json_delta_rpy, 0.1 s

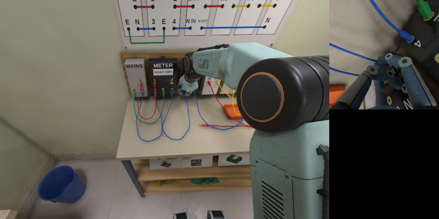R 636 61 78, 39 0 -92, 92 0 39, 21, tips 0 28 100, 7 -12 136, -8 -12 137. Base. Camera 72 205 535, 70 -4 -71, -6 -100 0

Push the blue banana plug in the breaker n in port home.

{"arm": {"position": {"x": 1.7, "y": 0.3, "z": 0.5}, "grip": 0.04, "thumb": {"thumb_x": 0.0, "thumb_y": 0.1, "thumb_z": 1.2}}}
